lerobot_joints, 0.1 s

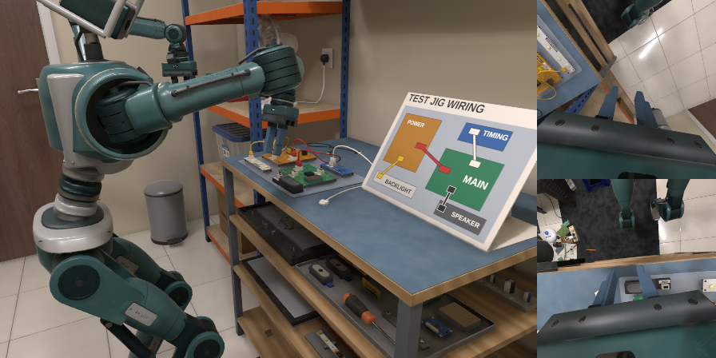R joints 106 27 -105 90 -63 96 -125, 428 -123 136, -30 -8 -95, -9 99 -6, 36. L joints 5 131 8 123 132 -79 75, 315 326 242, -1 0 -100, -71 70 1, 30. Torso joints 335. Base. Camera -54 -1057 424, 42 84 -33, 89 -46 -4
{"right_j1.pos": 106.0, "right_j2.pos": 27.4, "right_j3.pos": -104.6, "right_j4.pos": 89.7, "right_j5.pos": -62.8, "right_j6.pos": 96.4, "right_j7.pos": -124.8, "right_grip.pos": 33, "left_j1.pos": 4.9, "left_j2.pos": 131.4, "left_j3.pos": 7.8, "left_j4.pos": 123.1, "left_j5.pos": 132.1, "left_j6.pos": -78.7, "left_j7.pos": 74.9, "left_grip.pos": 27, "t1.pos": 334.8, "forward.pos": 0.0, "left.pos": 0.0, "turn_left.pos": 0.0}

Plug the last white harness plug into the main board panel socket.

{"right_j1.pos": 106.0, "right_j2.pos": 27.5, "right_j3.pos": -104.6, "right_j4.pos": 89.8, "right_j5.pos": -62.8, "right_j6.pos": 96.4, "right_j7.pos": -124.8, "right_grip.pos": 33, "left_j1.pos": 4.9, "left_j2.pos": 131.5, "left_j3.pos": 7.9, "left_j4.pos": 123.1, "left_j5.pos": 132.1, "left_j6.pos": -78.6, "left_j7.pos": 74.9, "left_grip.pos": 27, "t1.pos": 334.8, "forward.pos": 4.1, "left.pos": -10.2, "turn_left.pos": 0.9}
